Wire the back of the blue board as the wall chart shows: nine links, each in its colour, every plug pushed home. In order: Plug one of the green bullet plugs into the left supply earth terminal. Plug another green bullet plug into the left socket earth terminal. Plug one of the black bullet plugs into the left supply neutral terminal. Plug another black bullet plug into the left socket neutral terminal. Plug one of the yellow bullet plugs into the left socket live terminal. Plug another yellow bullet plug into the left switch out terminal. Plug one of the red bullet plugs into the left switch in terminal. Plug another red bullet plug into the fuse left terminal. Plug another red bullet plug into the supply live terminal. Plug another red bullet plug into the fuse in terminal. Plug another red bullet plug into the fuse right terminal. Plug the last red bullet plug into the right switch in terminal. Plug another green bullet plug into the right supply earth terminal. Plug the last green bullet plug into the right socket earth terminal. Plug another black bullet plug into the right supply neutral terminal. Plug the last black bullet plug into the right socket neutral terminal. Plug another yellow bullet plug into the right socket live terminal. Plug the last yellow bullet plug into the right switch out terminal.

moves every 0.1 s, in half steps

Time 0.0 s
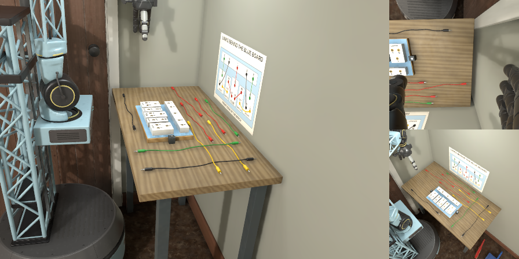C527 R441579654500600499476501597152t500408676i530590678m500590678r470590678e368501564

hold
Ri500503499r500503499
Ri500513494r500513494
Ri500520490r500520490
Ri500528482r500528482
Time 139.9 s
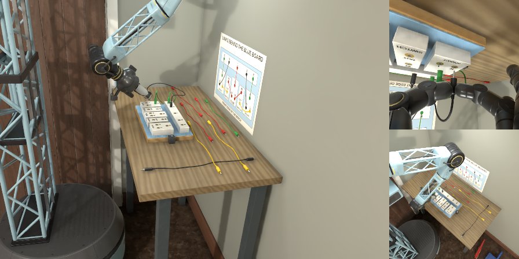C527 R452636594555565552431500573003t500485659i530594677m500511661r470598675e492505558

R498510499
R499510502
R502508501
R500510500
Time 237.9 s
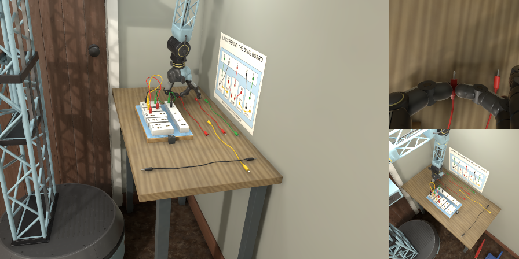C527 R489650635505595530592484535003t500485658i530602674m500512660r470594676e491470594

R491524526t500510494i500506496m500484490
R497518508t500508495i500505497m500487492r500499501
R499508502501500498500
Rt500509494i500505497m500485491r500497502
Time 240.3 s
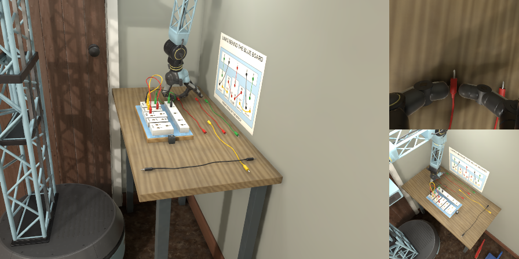C527 R487654640508595531592481535014t500480658i530615666m500517661r470615665e490474598

Rm500500499r500509493
Rr500505496
Ri500505496r500503498
R500494500i500505496
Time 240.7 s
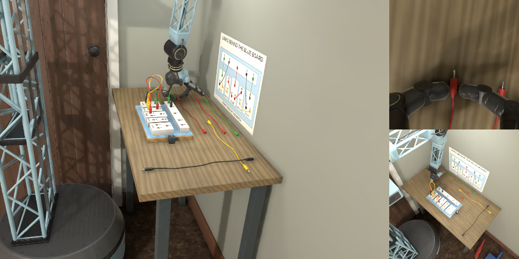C527 R487654640508595531592481535014t500480657i530619662m500517660r470624658e490474598

R500482500i500505496
R497470500499502494500i500503497
R494460501500506483500r500501499
R496462502509506472500
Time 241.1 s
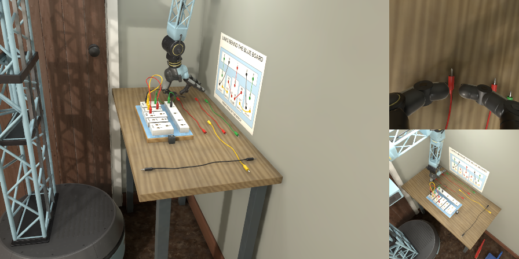C527 R487648640514594531591476533014t500480657i530624658m500517660r470623658e488468603

R494474498516504465500e496512512
R496486492522502461500e507544488
R499492492529494472500e519554452
R498500496532482487500
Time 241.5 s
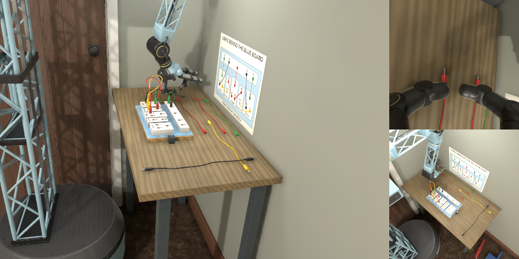C527 R487644640535582545583451527014t500480657i530625657m500517660r470623658e489474601

R501504496534476498500
R501504496528478509500
R500504497517480520500
R501504498510482527500
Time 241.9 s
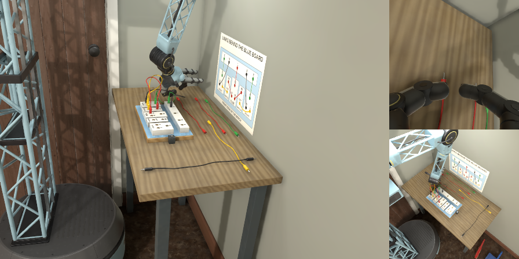C527 R486644640522574564581450530014t500480657i530625657m500517660r470623658e494480580

R504504498507484530500
R505506494504486528500e505510426
R506506495502488527500e502506464
R503506500501490526500e500504500
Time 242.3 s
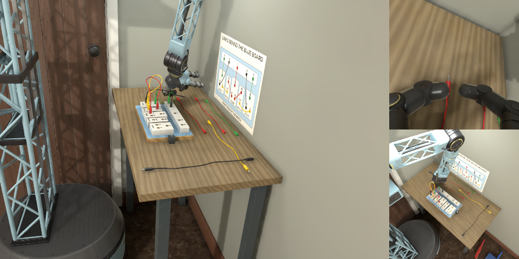C527 R486645640503574567586464536014t500480657i530625657m500517660r470623658e495481567

R504510501502490524500e498504529
R504514498502490524500e495512556
R503518500502490524500e492518567
R502518501502492521500e493526550
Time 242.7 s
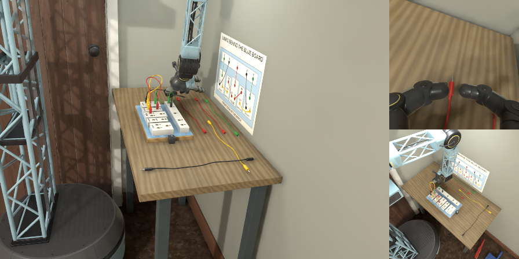C527 R487648639483572568588481543014t500480657i530625657m500517660r470623658e495483577

R500518500501494516500
R501508498501498508500
hold
hold
